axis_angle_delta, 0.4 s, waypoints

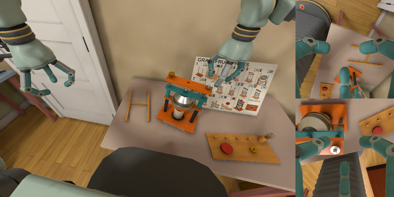R 516 -180 320, 1 1 -100, -75 -66 -1, 53, tips 0 -35 147, 30 17 146, -30 17 146. L 332 372 339, 1 0 -100, 64 77 0, 50, tips 0 33 133, 28 -16 134, -28 -16 134. Base. Camera 103 17 600, 67 14 -73, 20 -98 0

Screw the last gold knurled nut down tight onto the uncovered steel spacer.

right position: -5.0 -12.8 -11.5; rotation: -0.02 0.01 1.00 25.8; gripper: 5.4; thumb: 0.0 0.0 0.0; index: 0.0 0.0 0.0; middle: 0.0 0.0 0.0
left position: 0.0 -0.1 0.0; gripper: 5.0; thumb: 0.0 0.0 0.0; index: 0.0 0.0 0.0; middle: 0.0 0.0 0.0
base: 0.0 0.0 0.0
